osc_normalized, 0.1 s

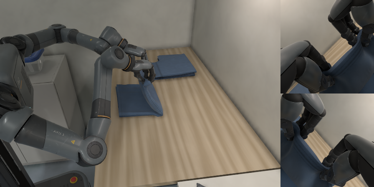R 613 -33 197, 25 4 -97, 96 13 26, 3, tips 15 31 124, 24 50 125, 6 51 126, -13 48 122. L 634 68 196, 23 -12 -97, -83 49 -26, 3, tips 16 -32 124, 24 -52 125, 6 -50 126, -13 -48 121. Base. Camera 304 -788 705, 28 76 -58, 93 -37 -4

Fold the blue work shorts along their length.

[-0.054, 0.015, -0.055, 0.007, -0.034, -0.007, 1.00, 0.000, 0.000, 0.000, 0.000, 0.000, 0.000, 0.000, 0.000, 0.000, 0.000, 0.000, 0.000, -0.054, 0.010, -0.050, -0.008, -0.018, -0.002, 1.00, 0.000, 0.000, 0.000, 0.000, 0.000, 0.000, 0.000, 0.000, 0.000, 0.000, 0.000, 0.000, 0.000, 0.000, 0.000]
